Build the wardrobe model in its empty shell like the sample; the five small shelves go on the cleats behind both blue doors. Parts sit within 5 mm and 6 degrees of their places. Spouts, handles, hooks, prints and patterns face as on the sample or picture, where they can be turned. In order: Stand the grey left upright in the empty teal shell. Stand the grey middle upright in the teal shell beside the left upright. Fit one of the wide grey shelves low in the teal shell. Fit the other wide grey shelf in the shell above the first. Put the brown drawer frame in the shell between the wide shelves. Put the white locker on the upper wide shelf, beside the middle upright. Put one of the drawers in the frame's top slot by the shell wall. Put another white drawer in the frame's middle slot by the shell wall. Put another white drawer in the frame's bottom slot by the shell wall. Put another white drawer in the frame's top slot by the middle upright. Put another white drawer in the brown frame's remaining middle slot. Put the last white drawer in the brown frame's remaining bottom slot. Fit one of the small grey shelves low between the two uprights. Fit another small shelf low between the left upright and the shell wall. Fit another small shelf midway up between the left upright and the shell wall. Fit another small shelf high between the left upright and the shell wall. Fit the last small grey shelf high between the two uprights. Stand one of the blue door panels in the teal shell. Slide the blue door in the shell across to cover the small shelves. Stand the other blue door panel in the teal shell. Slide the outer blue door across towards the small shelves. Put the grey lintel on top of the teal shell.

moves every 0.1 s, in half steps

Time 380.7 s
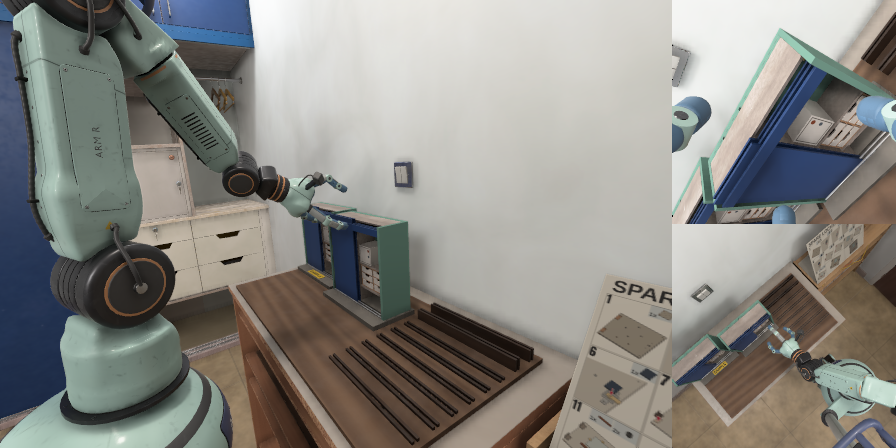C512 R492533442575545548461589476103t500440646i552530646m449530647e417445359

R493496495
hold
hold
hold
hold
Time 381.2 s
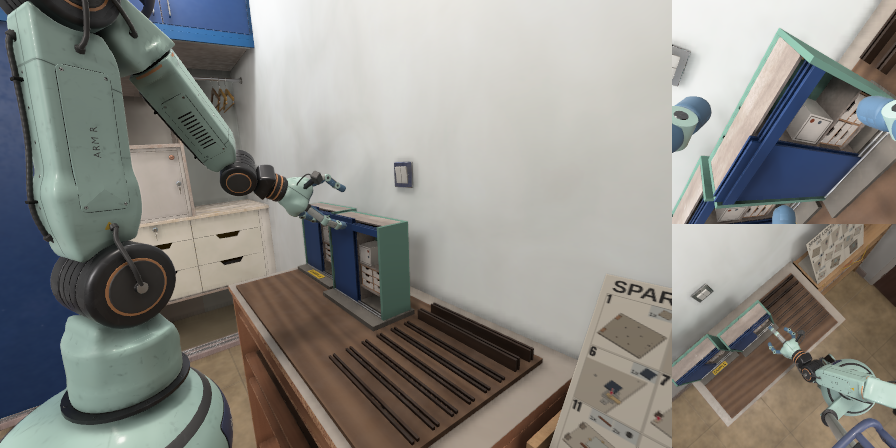C512 R492533442575546548461589476103t500440646i552530646m449530647e416445358

hold
hold
hold
hold
hold
